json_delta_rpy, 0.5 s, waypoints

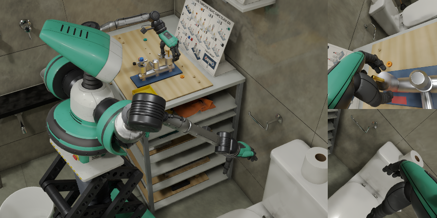R 361 -469 933, 0 0 -100, 100 0 0, 96, tips 15 -12 123, 21 106 124, 4 106 125, -13 107 122, -28 104 102. L 620 235 938, 0 0 -100, -22 98 0, 50, tips 15 -15 124, 23 -79 125, 6 -80 125, -10 -40 66, -22 -39 60. Base. Camera -407 -1041 2045, 45 59 -67, 77 -63 -4

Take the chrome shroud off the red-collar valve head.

{"right": {"position": {"x": 0.0, "y": 0.2, "z": -0.1}}, "left": {"position": {"x": -0.1, "y": 0.3, "z": 0.0}, "grip": 0.39, "thumb": {"thumb_x": 0.0, "thumb_y": -5.0, "thumb_z": 0.0}, "index": {"index_x": 0.0, "index_y": 8.6, "index_z": 0.0}, "middle": {"middle_x": 0.0, "middle_y": 7.7, "middle_z": 0.0}, "ring": {"ring_x": 0.0, "ring_y": -0.2, "ring_z": 0.0}, "little": {"little_x": 0.2, "little_y": 0.1, "little_z": 0.0}}, "base": {"forward": 0.0, "left": -0.1, "turn_left": 0.0}}
